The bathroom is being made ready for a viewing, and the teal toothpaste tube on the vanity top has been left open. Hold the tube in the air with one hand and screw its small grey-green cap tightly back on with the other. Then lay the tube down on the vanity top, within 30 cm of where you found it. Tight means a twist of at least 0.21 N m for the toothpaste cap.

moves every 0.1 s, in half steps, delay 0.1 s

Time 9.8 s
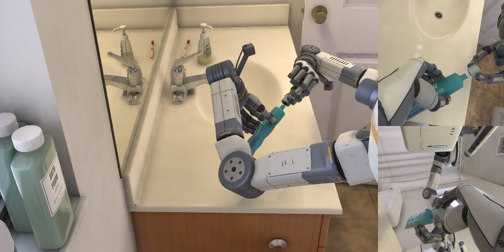C535 R561658511430539440531441425017t516530624i523561625m506564625r490543556l478542551e628654513 L543666497577563487533444424035t515479624i520430625m504428625r488427622l472431609e521648422

R492502497502492493500
R490506493
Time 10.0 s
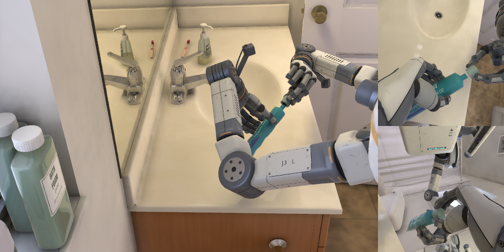C535 R560658511435543437532440427017t515530624i523560625m506564625r490543556l478542551e625652514 L543666497577563487533444424035t515479624i520430626m504428625r488427622l472431609e521648422

R491508490
R491506490
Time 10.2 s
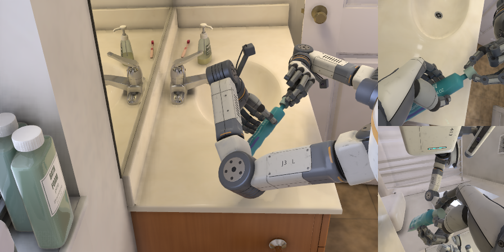C535 R559659510436543436533440427017t515530624i523560625m506564625r490543556l478542551e623651514 L543666497577563487533444424035t515479624i520430626m504428625r488427622l472431609e521648422

R492506491
R495504494497500497500
